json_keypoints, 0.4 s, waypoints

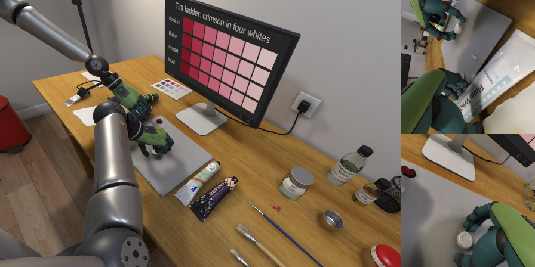R 438 160 21, 5 1 -100, 100 0 5, 45, tips 15 17 124, 23 76 125, 6 76 125, -10 41 66, -22 39 60. L 429 379 18, 42 16 -89, -33 94 1, 54, tips 15 -13 124, 21 -81 125, 4 -81 125, -12 -82 122, -28 -84 109. Camera 324 -261 520, 41 61 -68, 89 -44 13
{"right": {"points": [432.4, 158.5, 140.5, 405.6, 159.7, 19.2, 470.1, 159.8, 22.1], "thumb": [14.7, 16.7, 123.9], "index": [23.5, 76.4, 125.0], "middle": [6.2, 76.2, 124.8], "ring": [-9.7, 40.6, 66.4], "little": [-21.5, 39.4, 60.0]}, "left": {"points": [378.1, 359.9, 124.8, 416.8, 413.7, 18.2, 441.2, 344.2, 17.4], "thumb": [15.0, -12.6, 124.4], "index": [21.0, -81.2, 125.4], "middle": [4.0, -81.4, 125.4], "ring": [-12.0, -82.2, 121.7], "little": [-27.7, -83.7, 109.2]}}

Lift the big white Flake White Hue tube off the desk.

{"right": {"points": [432.2, 157.9, 134.1, 405.7, 158.9, 12.9, 469.2, 158.9, 15.6], "thumb": [15.2, 17.9, 124.7], "index": [23.5, 76.6, 125.0], "middle": [6.1, 76.4, 124.8], "ring": [-9.7, 40.6, 66.5], "little": [-21.4, 39.4, 60.1]}, "left": {"points": [377.8, 360.3, 119.4, 416.4, 414.3, 12.8, 440.9, 344.6, 12.0], "index": [21.0, -81.3, 125.5], "middle": [4.0, -81.5, 125.4], "ring": [-12.0, -82.1, 121.6]}}
